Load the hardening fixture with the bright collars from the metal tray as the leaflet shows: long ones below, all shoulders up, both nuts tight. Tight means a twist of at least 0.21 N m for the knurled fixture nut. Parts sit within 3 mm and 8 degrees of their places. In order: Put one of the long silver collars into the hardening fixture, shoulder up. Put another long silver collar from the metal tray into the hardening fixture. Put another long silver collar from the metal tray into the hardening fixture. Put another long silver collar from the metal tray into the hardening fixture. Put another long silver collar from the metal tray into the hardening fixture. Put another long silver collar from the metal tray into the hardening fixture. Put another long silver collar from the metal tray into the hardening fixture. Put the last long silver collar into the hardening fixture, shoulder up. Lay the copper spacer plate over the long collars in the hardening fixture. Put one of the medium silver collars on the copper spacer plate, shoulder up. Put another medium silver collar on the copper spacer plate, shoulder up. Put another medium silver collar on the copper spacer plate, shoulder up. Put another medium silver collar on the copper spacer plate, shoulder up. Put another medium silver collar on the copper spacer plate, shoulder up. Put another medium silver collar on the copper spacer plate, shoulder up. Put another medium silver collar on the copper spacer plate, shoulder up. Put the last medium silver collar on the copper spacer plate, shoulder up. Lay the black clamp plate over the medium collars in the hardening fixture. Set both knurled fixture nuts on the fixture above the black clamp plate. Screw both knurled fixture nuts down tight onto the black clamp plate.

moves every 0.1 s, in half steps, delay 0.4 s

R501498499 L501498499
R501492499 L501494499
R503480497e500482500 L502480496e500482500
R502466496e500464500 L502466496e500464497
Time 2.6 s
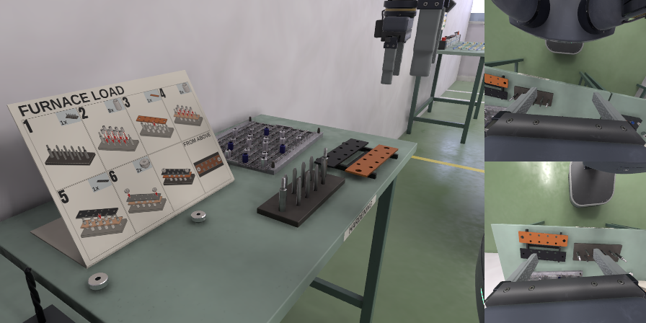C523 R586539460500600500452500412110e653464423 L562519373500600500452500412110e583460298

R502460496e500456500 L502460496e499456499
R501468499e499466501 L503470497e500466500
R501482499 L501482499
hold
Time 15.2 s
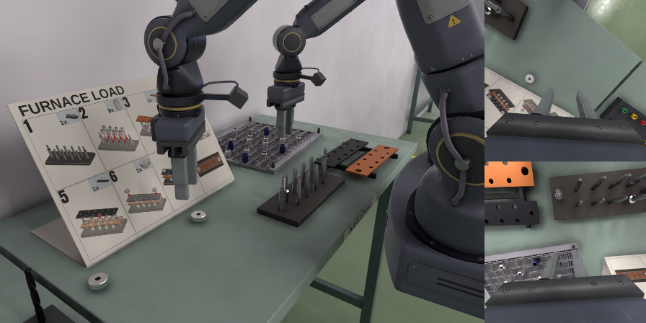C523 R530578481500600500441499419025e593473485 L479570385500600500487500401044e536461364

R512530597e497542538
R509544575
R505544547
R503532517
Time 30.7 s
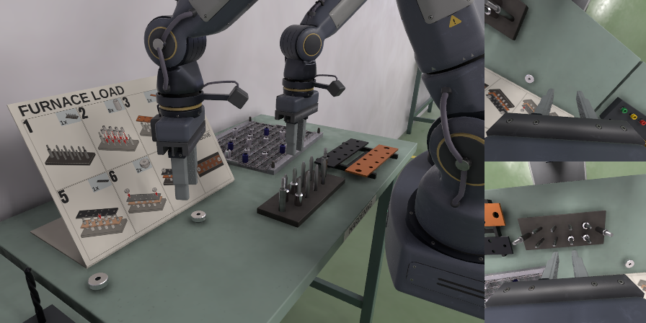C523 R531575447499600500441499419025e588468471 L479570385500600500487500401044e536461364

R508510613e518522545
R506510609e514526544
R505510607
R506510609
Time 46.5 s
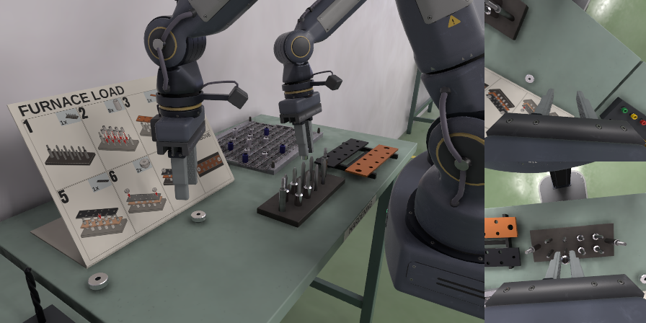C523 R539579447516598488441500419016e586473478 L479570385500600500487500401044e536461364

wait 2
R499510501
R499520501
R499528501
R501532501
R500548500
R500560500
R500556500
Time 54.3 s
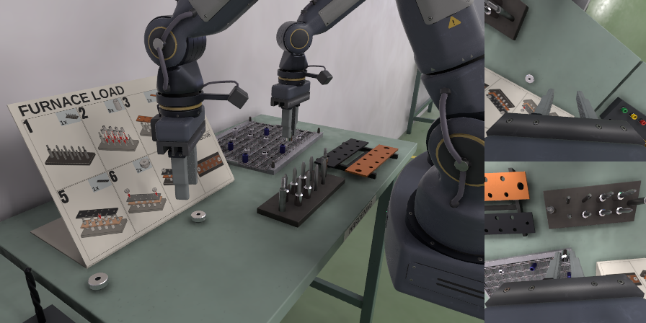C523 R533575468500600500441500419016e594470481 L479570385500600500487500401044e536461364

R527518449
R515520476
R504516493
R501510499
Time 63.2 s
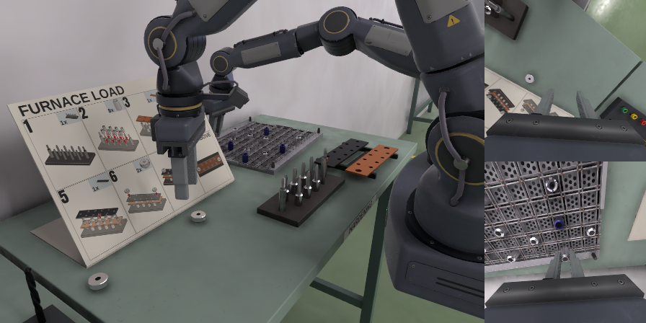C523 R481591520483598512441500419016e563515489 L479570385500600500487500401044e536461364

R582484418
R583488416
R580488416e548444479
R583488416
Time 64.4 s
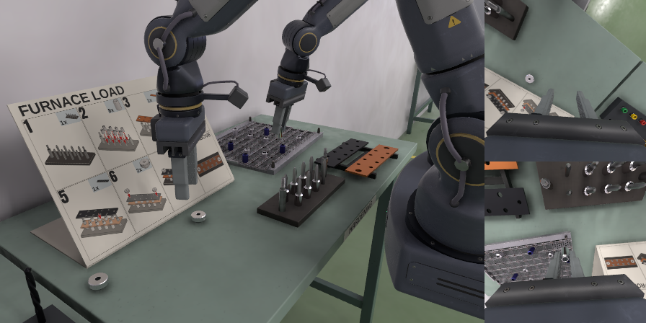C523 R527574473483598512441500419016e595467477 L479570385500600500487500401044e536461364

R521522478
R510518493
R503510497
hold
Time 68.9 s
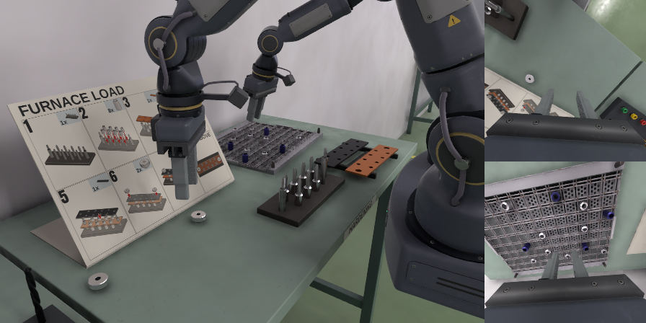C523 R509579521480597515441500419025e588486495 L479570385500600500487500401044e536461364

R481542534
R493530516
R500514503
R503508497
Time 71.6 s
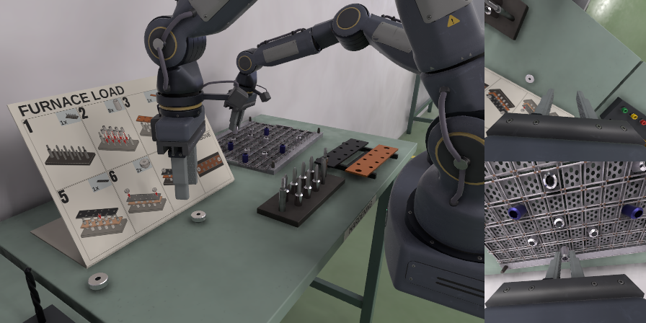C523 R496594546477596516441500419016e575512501 L479570385500600500487500401044e536461364

R556486401
R556490401
R557490400
R559490401e530448465
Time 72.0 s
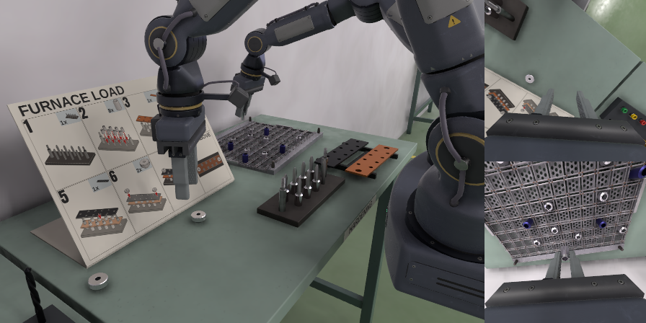C523 R503580534477596517441500419016e584494498 L479570385500600500487500401044e536461364

R557490403e529454464
R556490401e527456460
R556490404e525460460
R556490404e525462460
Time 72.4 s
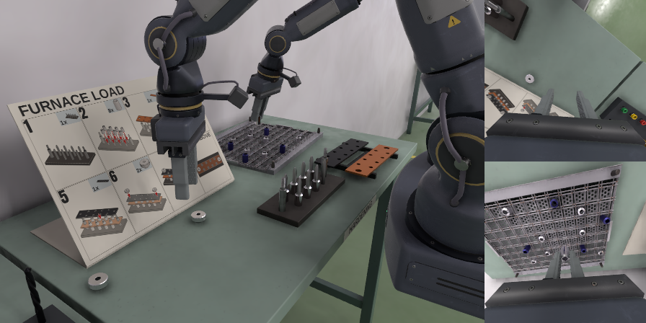C523 R514578513477596517441500419016e592479491 L479570385500600500487500401044e536461364

R556490404e523466459
R556490404e522470460
R557490403e522472460
R557490403e522476463
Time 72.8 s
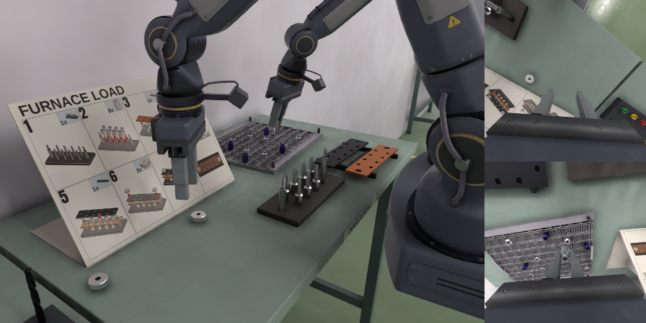C523 R526576493477596517441500419016e599468482 L479570385500600500487500401044e536461364

R555492406e518482464
R551502413e505488469
R542514427
R529522453
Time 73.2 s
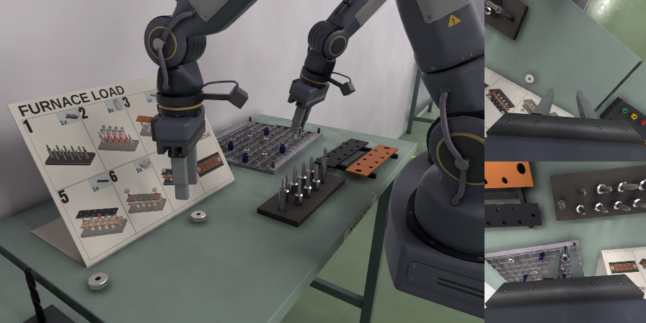C523 R538574472477596517441500419016e604461473 L479570385500600500487500401044e536461364

R514522480
R506516494
R503508497
R501502499
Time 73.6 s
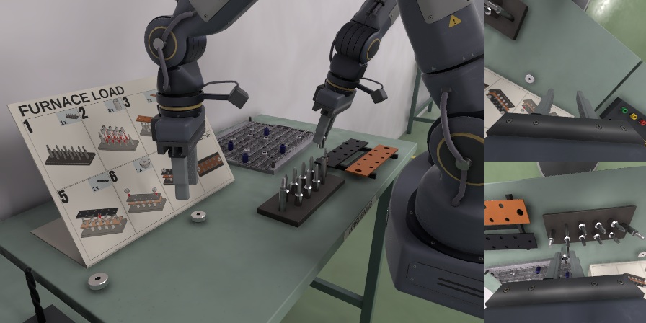C523 R548575454477596517441500419016e606458466 L479570385500600500487500401044e536461364

hold
hold
hold
hold
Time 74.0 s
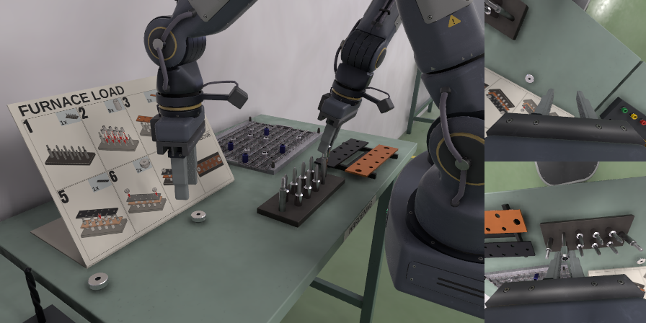C523 R550578451478596516441500419016e603458464 L479570385500600500487500401044e536461364

R501500501
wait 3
R501510501
R501520504
R501528504
R501532501
R501548501
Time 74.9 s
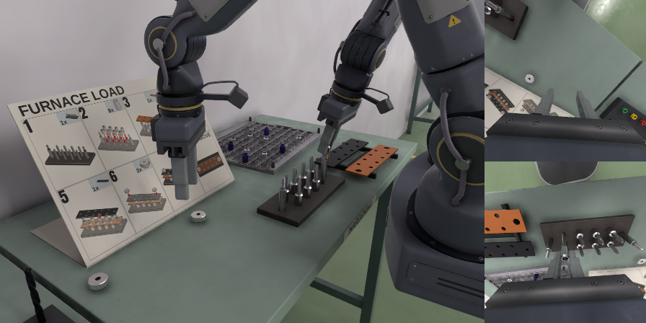C523 R549579451478596516441500419016e602459464 L479570385500600500487500401044e536461364

R501560501
R503556500
R503540500500500500510
R503520500500500500509
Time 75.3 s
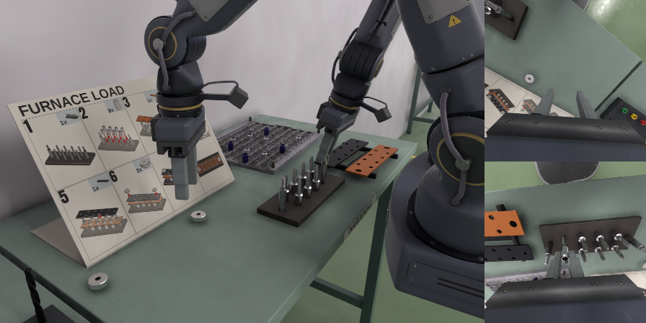C523 R549584452478596516441500419016e596460463 L479570385500600500487500401044e536461364

hold
R501500499
hold
hold
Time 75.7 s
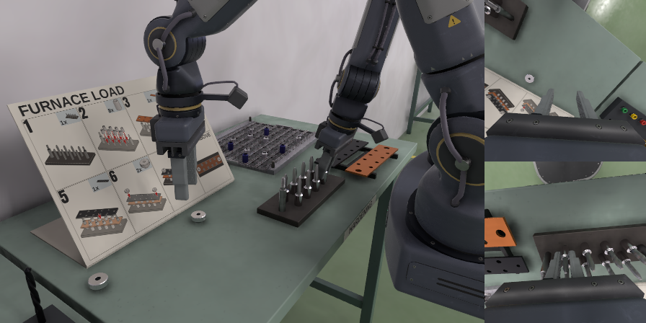C523 R549595452478596516441500419016e584465458 L479570385500600500487500401044e536461364

hold
hold
hold
R503474500
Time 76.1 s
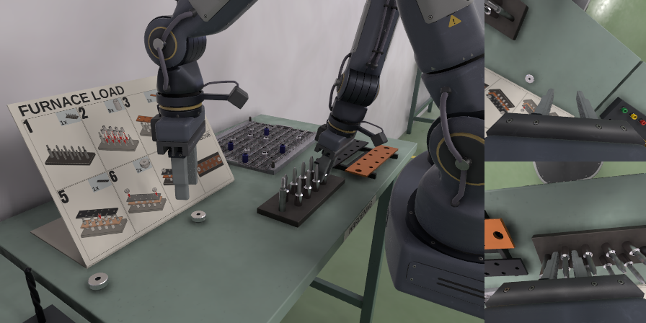C523 R549596452478596516441500419025e583466457 L479570385500600500487500401044e536461364

R501444501
R501412501501500501500
R506398503500498500504
R519410510500486497500
R530438521497472494509
R537468528497464494500
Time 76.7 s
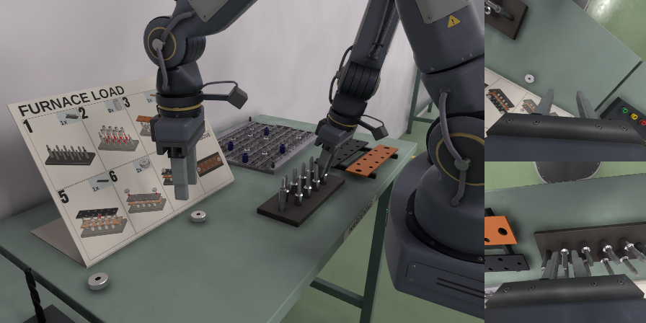C523 R549591452478596516441500419025e589463459 L479570385500600500487500401044e536461364

R537490530497460494504
R539504529498460493500
R539506529498460493504
R542506529498462493500
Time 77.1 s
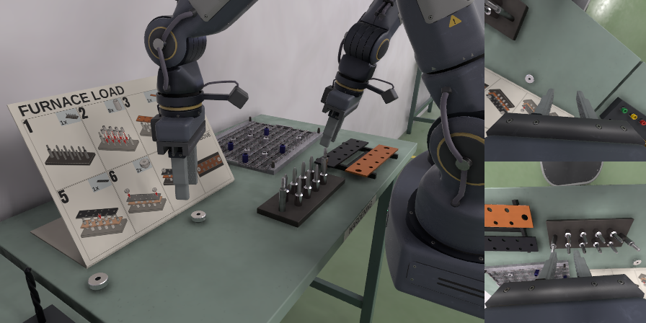C523 R552573454478597514449500414034e612457467 L479570385500600500487500401044e536461364

R540506530500462492505
R540506530500462492500
R540506530501460493504
R540506530501460493500
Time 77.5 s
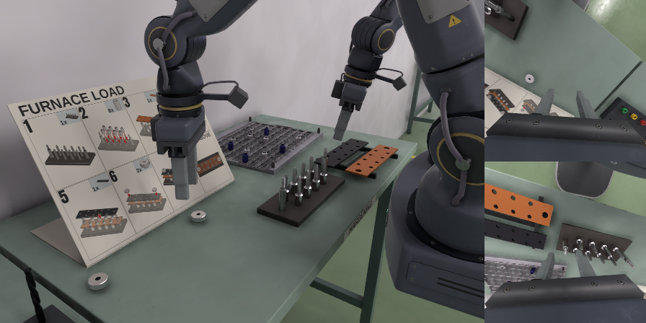C523 R560573460479598505475500403042e623457471 L479570385500600500487500401044e536461364

R540506530501462493505
R540506530501462493500
R542506532504460493504
R542504532504460493500
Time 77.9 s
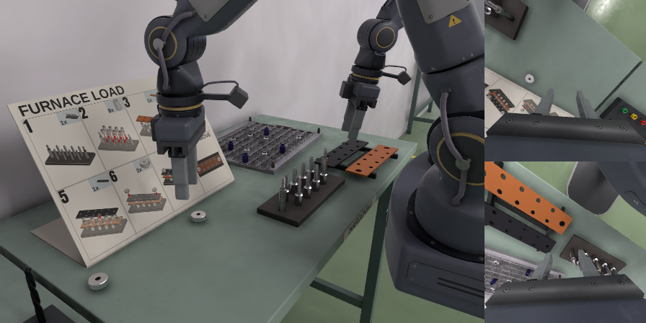C523 R569574468485599499507500400051e630457472 L479570385500600500487500401044e536461364

R540504530504462493504
R542506532504462493500
R540510533504462493505
R540516533504462493500
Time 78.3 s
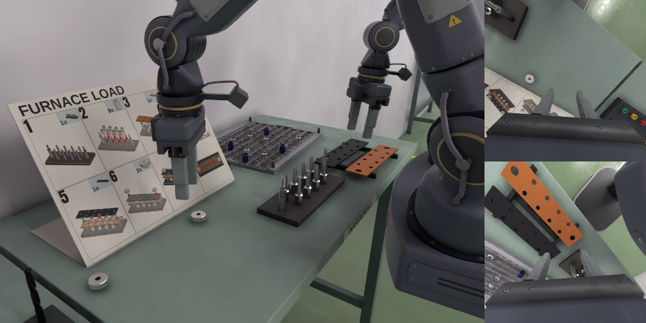C523 R578576475490599497534501406060e634457472 L479570385500600500487500401044e536461364

R539526532506462494503
R536544529504466496500
R530558523504472496500
R520554514503482497500
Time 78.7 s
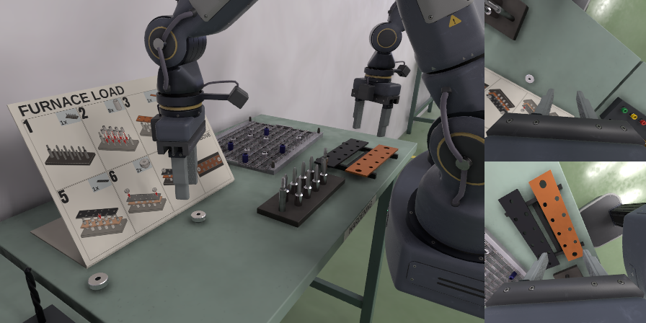C523 R585577481495600497556500417069e636457472 L479570385500600500487500401044e536461364

R509536505503492500500
R503518500
R501508499
R501504499500500500500
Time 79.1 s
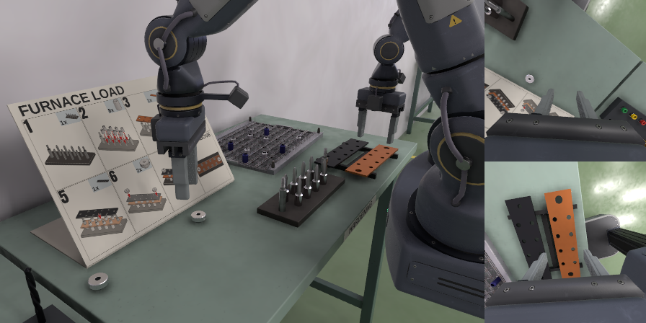C523 R592586487500600499575500434072e632460478 L479570385500600500487500401044e536461364

hold
hold
hold
R500514497
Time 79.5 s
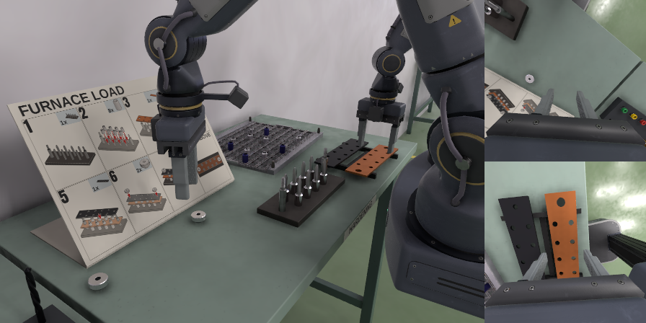C523 R593592488500600500577500437072e627463483 L479570385500600500487500401044e536461364

R500530494
R500538494
R501534496500500500460
R501520499500500500460
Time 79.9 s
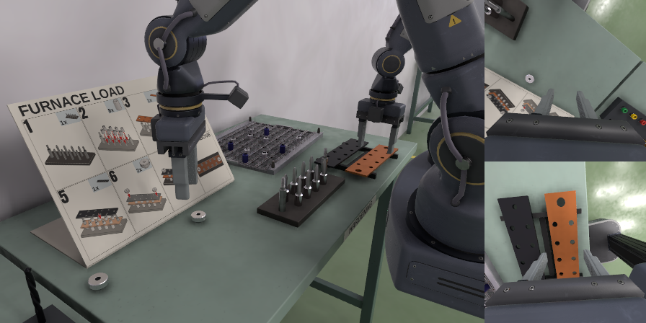C523 R593592488500600500577500437072e627463483 L479570385500600500487500401044e536461364

R501508499500500500460
hold
hold
R501498499500500500460
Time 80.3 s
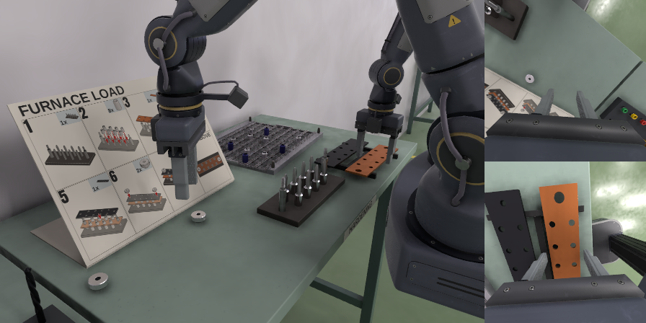C523 R593600487500600500577500437072e618467489 L479570385500600500487500401044e536461364

R501498499500500500490
R501498499500500500490
R501498499500500500490
hold
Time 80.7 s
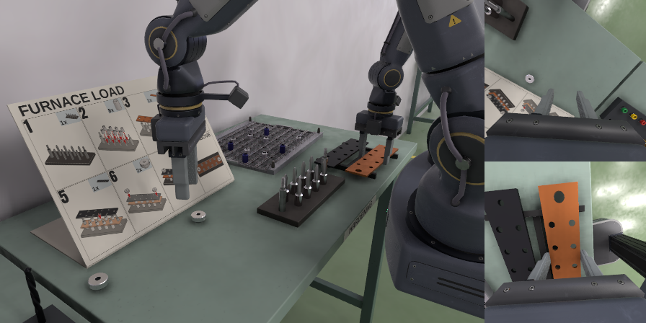C523 R593600487500600500577500437058e618467489 L479570385500600500487500401044e536461364

hold
R501474499
R501448499
R499418496
R491400486
R472410462500498500500
R454436439500496500500
R439466422
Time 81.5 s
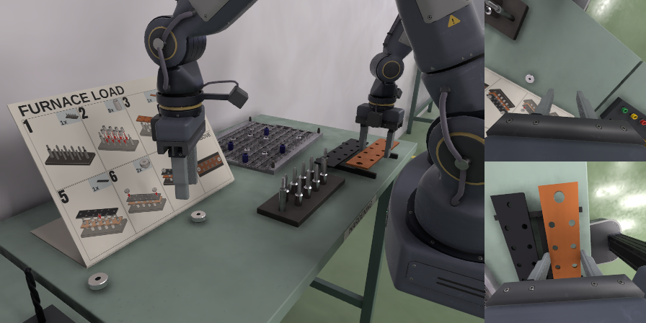C523 R593593487500600500577500437058e624464486 L479570385500600500487500401044e536461364

R433486414
R433498411499496501500
R432498409
R432498409
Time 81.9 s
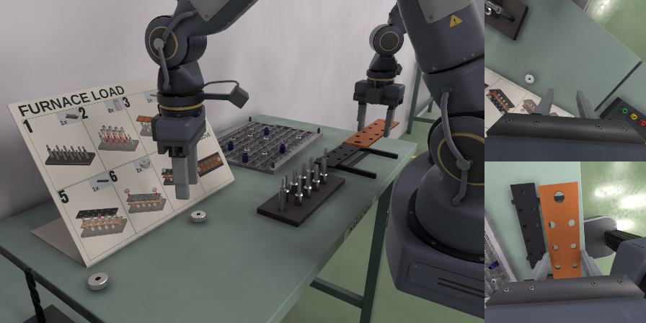C523 R586577478500600500578500438058e635458473 L479570385500600500487500401044e536461364

R430496408500498500500
R430498408500496500500
R432498409e406522491
R439498419499498501500e418522485
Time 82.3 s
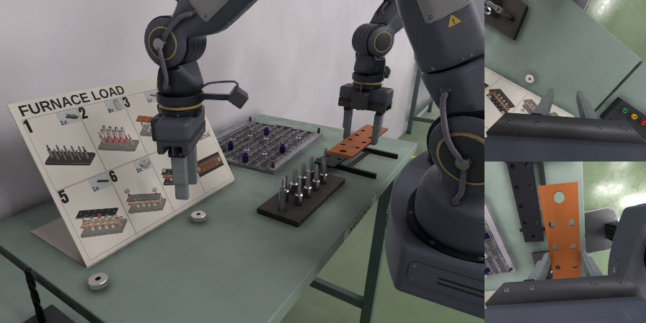C523 R572577460500600500579500439058e623459476 L479570385500600500487500401044e536461364

R448498427499498501500
R464502448
R480506469499498501500
R491506489
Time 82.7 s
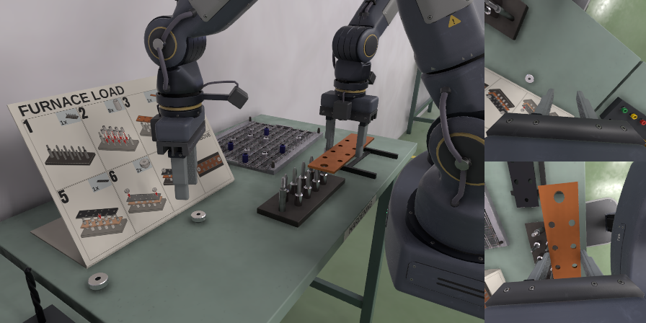C523 R557577442501600501580500440058e604462475 L479570385500600500487500401044e536461364

R497502497
hold
hold
hold
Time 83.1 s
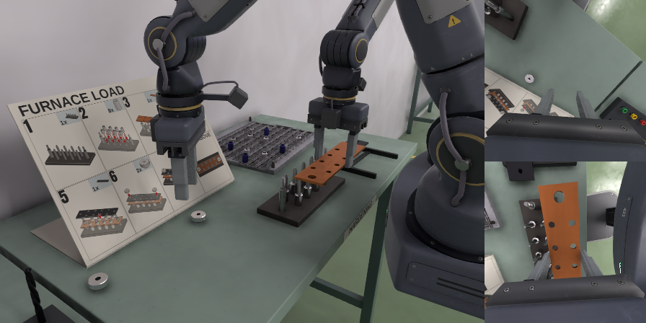C523 R550579432500600500581500441058e591466471 L479570385500600500487500401044e536461364

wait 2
R487498510
R471498522
R460498531
R457498533501502501500
R464502529
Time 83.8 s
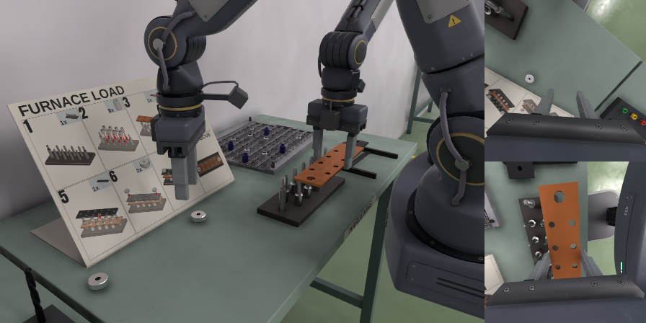C523 R550579432500600500581500442058e591466471 L479570385500600500487500401044e536461364

R472508523
R486514512
R497518503
R501516499500500500500
